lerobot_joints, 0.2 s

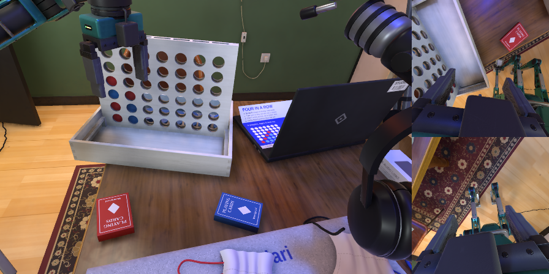R joints 117 13 -84 97 -62 98 -92, 347 14 215, 0 0 -100, 0 -100 0, 94. L joints -2 111 23 94 114 -108 12, 348 464 239, 0 0 -100, 0 -100 0, 94. Torso joints 26. Camera 750 167 454, -44 68 -58, 81 58 6
{"right_j1.pos": 117.0, "right_j2.pos": 12.9, "right_j3.pos": -83.7, "right_j4.pos": 97.0, "right_j5.pos": -62.1, "right_j6.pos": 98.2, "right_j7.pos": -92.4, "right_grip.pos": 100, "left_j1.pos": -2.4, "left_j2.pos": 111.0, "left_j3.pos": 23.4, "left_j4.pos": 93.9, "left_j5.pos": 113.6, "left_j6.pos": -107.9, "left_j7.pos": 12.5, "left_grip.pos": 100, "t1.pos": 25.9}

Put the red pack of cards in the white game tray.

{"right_j1.pos": 117.0, "right_j2.pos": 12.9, "right_j3.pos": -83.5, "right_j4.pos": 96.8, "right_j5.pos": -62.1, "right_j6.pos": 98.5, "right_j7.pos": -92.4, "right_grip.pos": 100, "left_j1.pos": -2.5, "left_j2.pos": 112.3, "left_j3.pos": 23.8, "left_j4.pos": 92.7, "left_j5.pos": 114.5, "left_j6.pos": -108.3, "left_j7.pos": 11.9, "left_grip.pos": 100, "t1.pos": 16.6}
